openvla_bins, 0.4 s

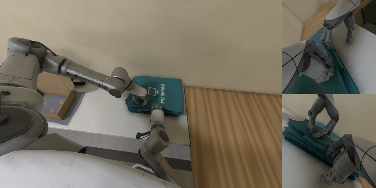R 77 136 720, 5 25 97, 12 -96 24, 59, tips 12 13 134, 25 88 135, 7 90 135, -11 89 131. L -2 60 747, 0 60 80, -99 -9 7, 0, tips 18 -46 131, 24 -58 133, 6 -60 133, -11 -58 131. Base. Head 20 53. Camera 694, 0 -60 -80

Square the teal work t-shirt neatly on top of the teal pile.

128 128 128 128 128 128 145 128 128 128 128 128 129 128 126 128 128 128 128 128 128 128 128 128 128 13 128 133 129 129 126 129 128 127 129 128 130 128 128 128 128 128 128
